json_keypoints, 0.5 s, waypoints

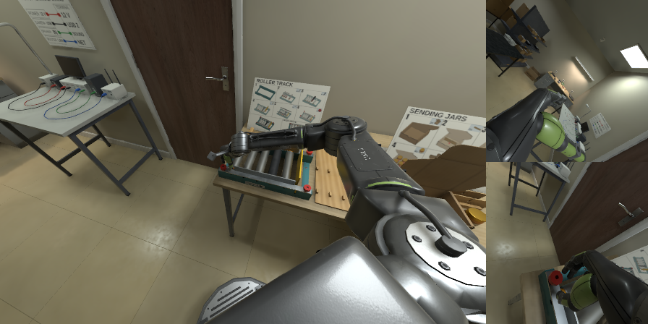R 572 -186 75, 0 0 -100, 100 4 0, 33, tips 15 23 124, 24 72 125, 6 69 125, -10 40 65, -21 39 59. L 381 342 622, 99 -15 3, -15 -99 -2, 96, tips 15 12 123, 21 -106 124, 4 -106 125, -13 -107 122, -28 -104 102. Base. Head -26 47. Camera 94 -32 624, 61 -30 -73, -43 -90 0
{"right": {"points": [571.0, -186.4, 194.7, 545.2, -187.3, 74.6, 598.0, -185.1, 74.8], "thumb": [15.1, 22.8, 124.5], "index": [24.0, 72.4, 125.5], "middle": [6.2, 68.8, 124.7], "ring": [-9.7, 40.0, 65.5], "little": [-21.3, 38.9, 59.4]}, "left": {"points": [262.5, 359.0, 618.3, 372.8, 284.2, 620.6, 389.6, 398.9, 622.9], "thumb": [15.0, 12.1, 123.1], "index": [21.1, -105.8, 124.2], "middle": [4.0, -106.3, 125.3], "ring": [-12.5, -106.9, 121.6], "little": [-28.2, -104.4, 102.2]}, "base": [0.0, 0.0, 0.000], "head": [-0.449, 0.819]}

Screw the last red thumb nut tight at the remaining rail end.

{"right": {"points": [570.6, -165.0, 196.1, 545.9, -174.0, 76.1, 595.3, -155.7, 76.1], "thumb": [14.8, 22.5, 124.5], "index": [23.5, 70.1, 125.2], "middle": [6.1, 70.5, 125.4], "ring": [-9.7, 40.0, 64.7], "little": [-21.1, 38.9, 59.2]}, "left": {"points": [263.3, 360.2, 617.9, 373.6, 285.4, 620.0, 390.4, 400.1, 622.5], "thumb": [15.0, 11.9, 123.1], "index": [21.1, -105.6, 124.2], "middle": [4.0, -106.2, 125.3], "ring": [-12.6, -106.9, 121.5]}, "base": [-0.3, -0.7, -0.001]}
